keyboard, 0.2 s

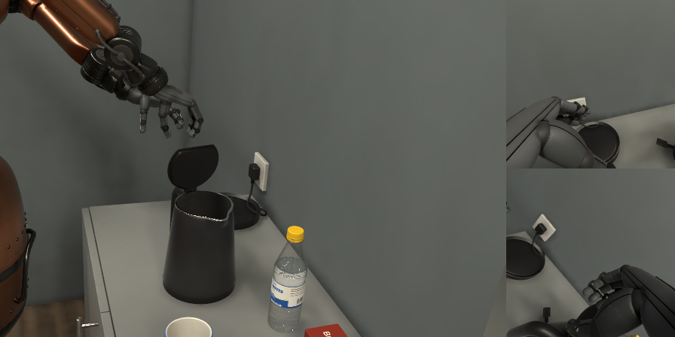R -119 416 1139, 7 100 3, 93 -8 35, 35, tips 13 14 105, 17 61 105, 4 61 105, -10 61 102. L -182 471 1317, 39 72 -57, -86 7 -50, 81, tips 13 10 103, 18 -89 104, 3 -89 105, -11 -90 102. Camera 725, 4 39 92, 100 -9 0

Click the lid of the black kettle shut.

R> a3 f21 w5 x9 thumb 0 3 0 index 0 -4 0 middle 0 -3 0 ring 0 -3 0 L> a1 f2
